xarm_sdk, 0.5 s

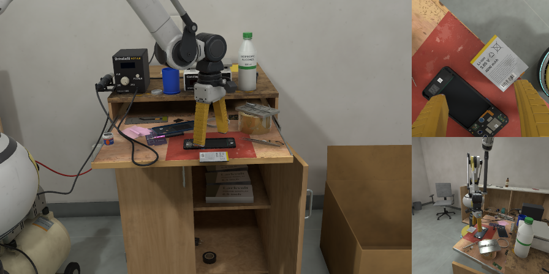R 634 -124 788, 0 0 -100, -99 -15 0, 94. Camera -131 -864 1212, 66 66 -37, 70 -72 -3
arm.set_servo_cartesian([634.5, -123.5, 788.4, -179.8, 0.0, -81.4])
arm.set_gripper_position(720)

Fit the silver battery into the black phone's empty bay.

arm.set_servo_cartesian([600.2, -160.5, 786.1, -180.0, 0.1, -118.3])
arm.set_gripper_position(719)
